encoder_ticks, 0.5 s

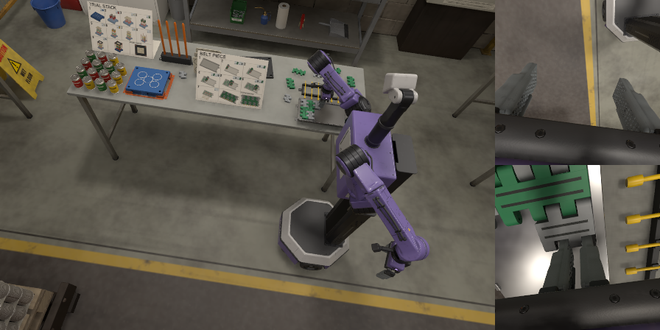R joints 122 23 -61 124 95 -46 57, 159 -558 57, 0 0 -100, 0 -100 0, 13. L joints 148 -8 -123 136 48 -84 53, -7 473 355, 0 0 -100, -29 -96 0, 94. Torso joints 829. Base. Camera 552 822 1525, 1 -51 -86, -99 -13 7
3438,2310,1354,3455,3128,1520,2697,13,3734,1957,649,3592,2591,1097,2652,94,829,0,0,2048

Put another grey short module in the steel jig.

3438,2309,1353,3455,3127,1520,2698,28,3735,1958,649,3591,2591,1097,2652,94,829,0,0,2048
